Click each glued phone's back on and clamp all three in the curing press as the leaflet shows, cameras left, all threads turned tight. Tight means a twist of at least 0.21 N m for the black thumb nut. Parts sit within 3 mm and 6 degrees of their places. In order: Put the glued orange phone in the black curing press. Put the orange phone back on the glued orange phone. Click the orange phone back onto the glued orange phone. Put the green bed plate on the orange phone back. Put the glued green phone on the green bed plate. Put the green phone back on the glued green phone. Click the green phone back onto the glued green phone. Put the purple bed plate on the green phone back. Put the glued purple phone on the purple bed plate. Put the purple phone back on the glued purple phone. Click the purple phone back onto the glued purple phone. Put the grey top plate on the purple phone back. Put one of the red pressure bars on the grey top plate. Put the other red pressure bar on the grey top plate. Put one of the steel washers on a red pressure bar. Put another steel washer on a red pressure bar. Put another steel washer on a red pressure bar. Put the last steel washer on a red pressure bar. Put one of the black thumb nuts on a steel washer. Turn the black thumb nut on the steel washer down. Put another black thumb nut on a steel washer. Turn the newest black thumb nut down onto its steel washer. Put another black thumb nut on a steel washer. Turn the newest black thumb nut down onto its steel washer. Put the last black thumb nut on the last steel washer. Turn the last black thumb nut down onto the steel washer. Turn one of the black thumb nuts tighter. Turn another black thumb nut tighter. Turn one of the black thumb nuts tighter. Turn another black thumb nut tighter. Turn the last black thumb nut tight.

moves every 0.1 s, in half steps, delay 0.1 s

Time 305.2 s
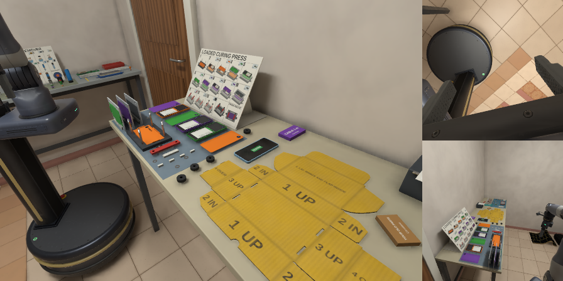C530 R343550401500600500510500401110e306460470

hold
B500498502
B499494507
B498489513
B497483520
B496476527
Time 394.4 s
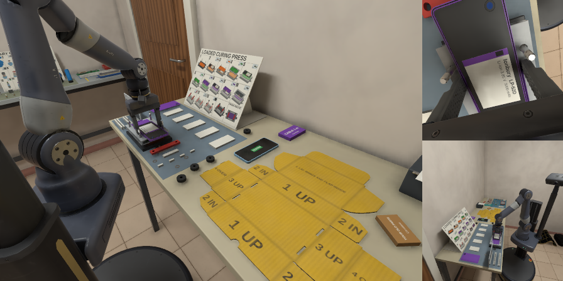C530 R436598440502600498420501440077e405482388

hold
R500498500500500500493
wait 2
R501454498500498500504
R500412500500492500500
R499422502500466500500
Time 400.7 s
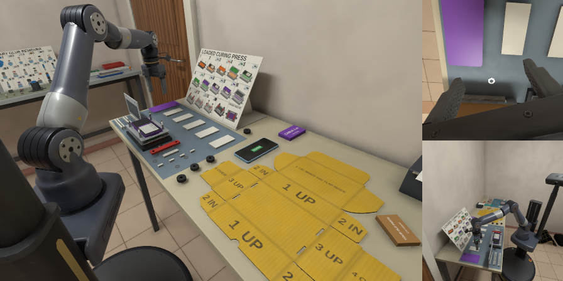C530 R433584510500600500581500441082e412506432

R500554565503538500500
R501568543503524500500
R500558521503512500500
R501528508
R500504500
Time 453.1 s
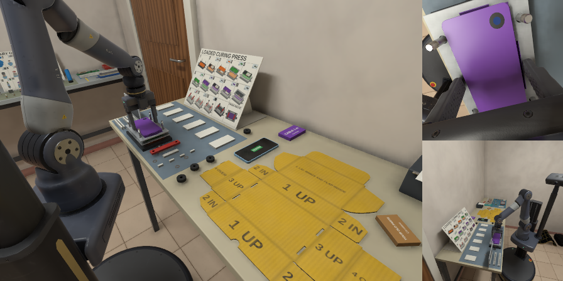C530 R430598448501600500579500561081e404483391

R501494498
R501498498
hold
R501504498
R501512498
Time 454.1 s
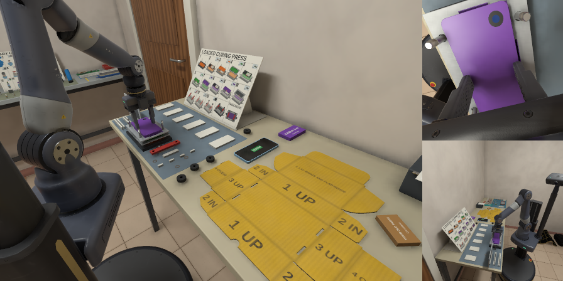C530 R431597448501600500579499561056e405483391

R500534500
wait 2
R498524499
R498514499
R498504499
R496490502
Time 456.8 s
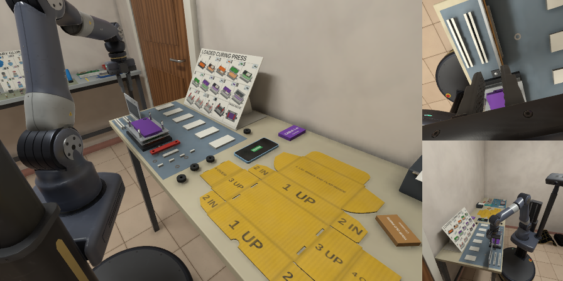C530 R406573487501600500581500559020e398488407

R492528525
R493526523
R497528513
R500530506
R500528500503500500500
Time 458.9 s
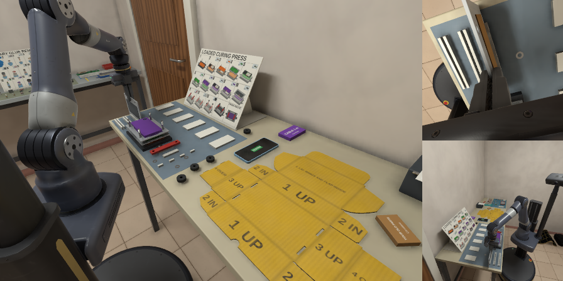C530 R405585493501600501581499559004e398492416

hold
hold
R501474498
R501446498
R501432498
R500430494498498499500
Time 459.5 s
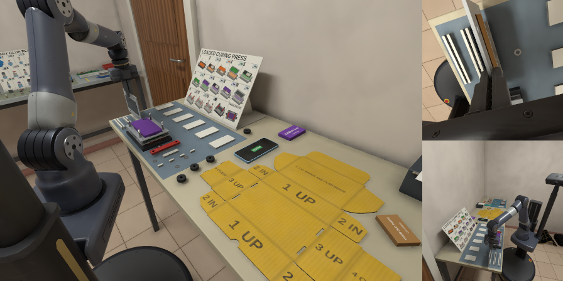C530 R405578493501600501581499559003e398491414

R493420481490486494500
R486412464480474486500
R483416449471466478500
R483428439467458474500
R487450432462452471500
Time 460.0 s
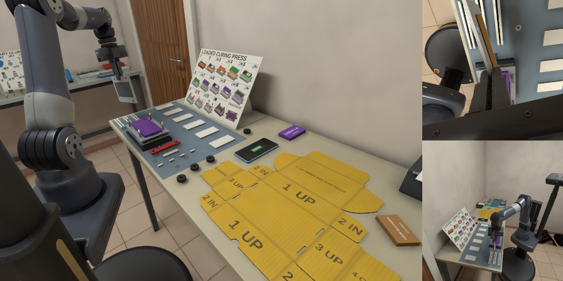C530 R402557484514598485567502574003e395489410

R491474430459450471500
R494488430458448470500
R497494432459448468500
R499496436459448468500
R501496440458450470500
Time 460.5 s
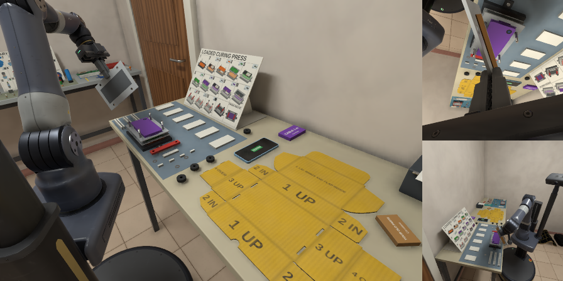C530 R400552466553578467528521594003e387488406

R505500444458450470500
R509504450459450468500
R512508455460450469500
R515512460460450469500
R518518466460450469500
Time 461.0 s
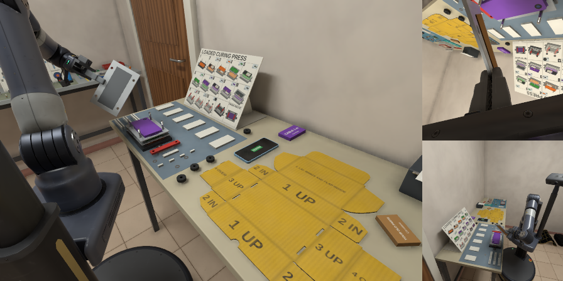C530 R401553453586546476495553584003e382486400

R522522471458450470500
R526526475458452470500
R528530479460452469500
R528534479460450469500
R527534481460450469500
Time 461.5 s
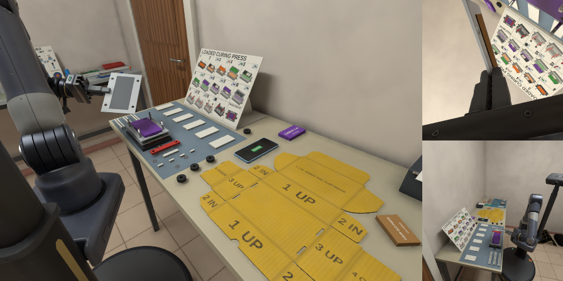C530 R407560447598517505483582555003e378486397

R525536482460450469500
R524538481459450468500
R524538481460452469500
R520536483464456472500
R513522488476472482500
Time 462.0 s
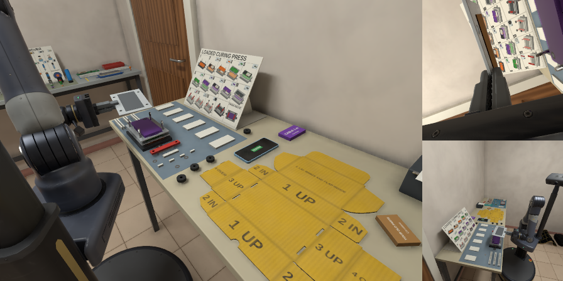C530 R414571441585500553495600508003e372488400

hold
R503500500500500500500
hold
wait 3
R502498501501500498500
hold
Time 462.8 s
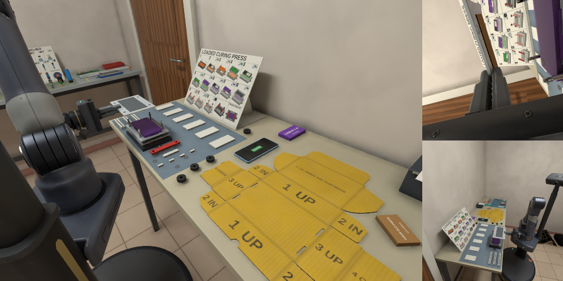C530 R414573441580500560500600501003e370489402

hold
hold
R516520500
R531544503
R536554504
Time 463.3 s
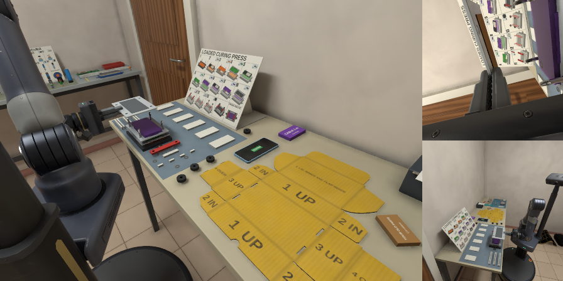C530 R417576441580500560500600501003e369491405

R531554503
R520548501
R510542501
R503528500
R501518498
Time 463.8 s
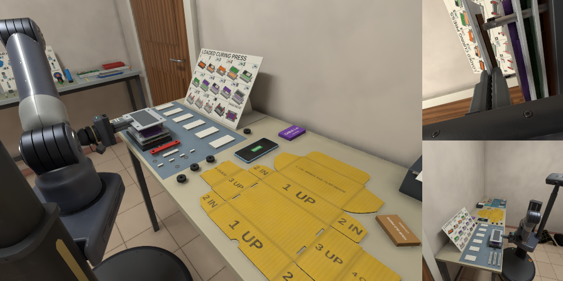C530 R422590442580500560500600501003e363509428

hold
hold
hold
R501506498
R501514498
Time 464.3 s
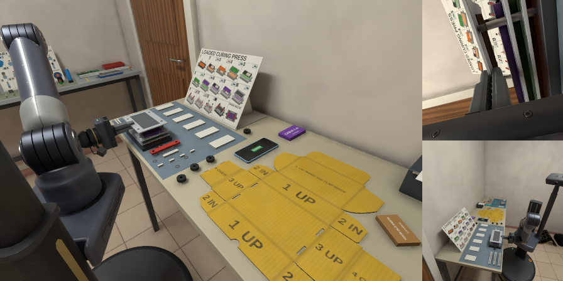C530 R422591442580500560500600501003e362512431

R500516500
R503512500
R503506500
hold
hold
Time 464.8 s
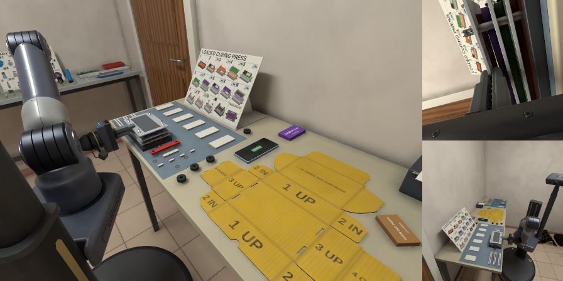C530 R422595442580499560500600501003e360517435

hold
R501504498
R501510498
R501508498
hold
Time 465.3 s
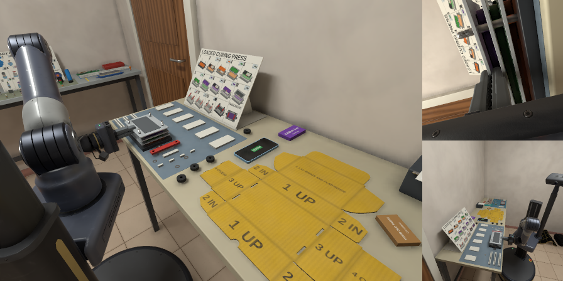C530 R422596442580500560500600501003e359519436

hold
R500498500500500500510
R500498500500500500506
hold
R500502497
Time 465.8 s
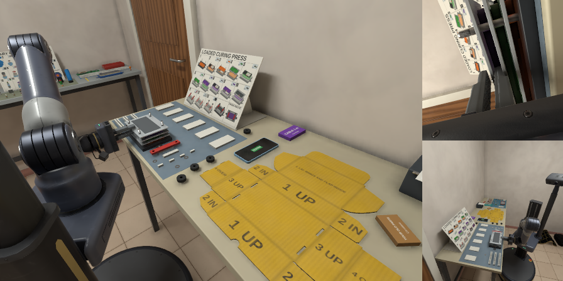C530 R422596442580499560500600501009e359519436

R486500488
R473496480502500501540
R463474487503502503540
R466454500505508507540
R479444503518524515540
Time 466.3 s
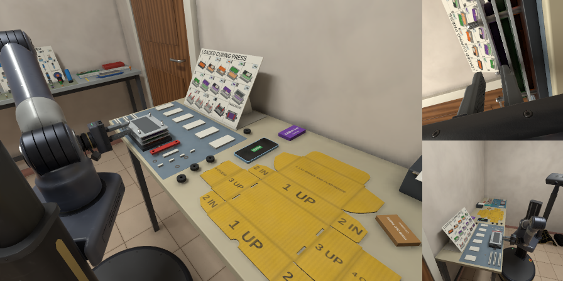C530 R417594440580499560500600502023e353516429

R496444505533542526540
R506450505540552531540
R509456502541552532534
R510462501542552530500
R511466499542552530500
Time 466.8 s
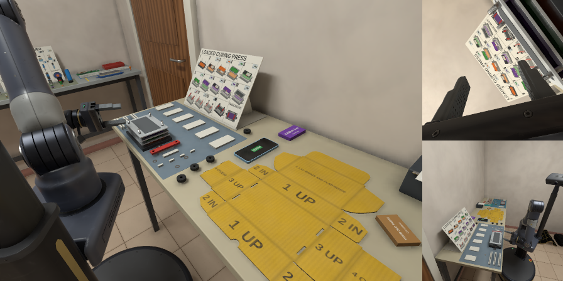C530 R415579441597509522483591538072e368494410

R516476500542552530500
R518482500544554532500
R520492501541552532500
R523498501540550531500
R524502502542552530500
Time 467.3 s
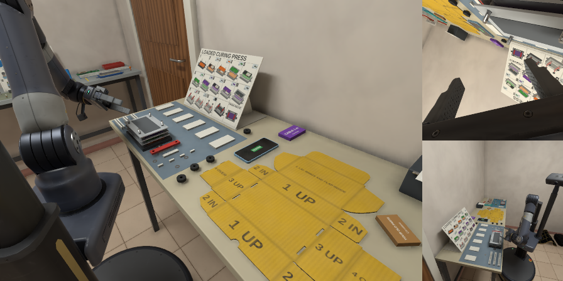C530 R420574441591537483489563577084e382487402

R523504504542552530500
R523504504542552530500
R522506505542552530500
R520506504541554529500
R517508504541556526500
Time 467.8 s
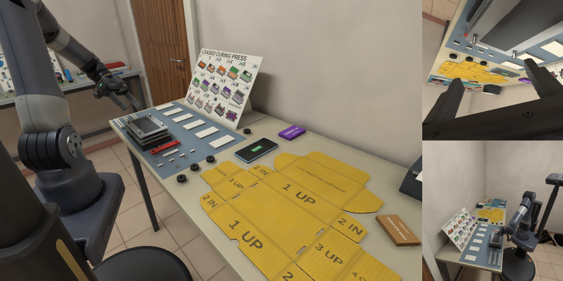C530 R425575442565568466517531594084e393484396

R517510504540556524500
R516512503539558522500
R514512502537558521500
R514512502539560519500
R514514502539562519500
